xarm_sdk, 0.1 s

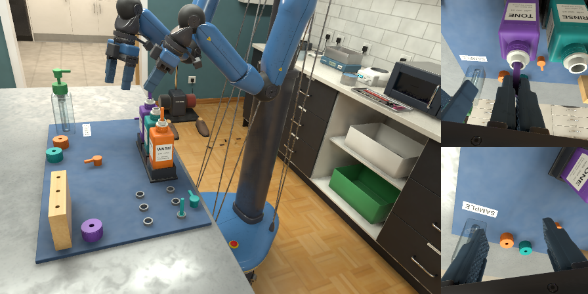R 536 -50 193, 24 8 -97, -34 94 0, 68. L 483 76 219, 46 -18 -87, 36 93 0, 7. Base. Camera 830 881 532, -54 -68 -50, -82 57 12
right.set_servo_cartesian([535.7, -49.7, 193.2, -180.0, 14.6, -160.2])
right.set_gripper_position(617)
left.set_servo_cartesian([482.6, 75.7, 218.9, 180.0, 29.9, 158.6])
left.set_gripper_position(66)
base.move(0.0, 0.0, 0.0)

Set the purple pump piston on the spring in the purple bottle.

right.set_servo_cartesian([535.8, -49.7, 193.2, -180.0, 14.6, -160.2])
left.set_servo_cartesian([482.8, 75.7, 213.6, 180.0, 29.9, 158.6])
left.set_gripper_position(41)
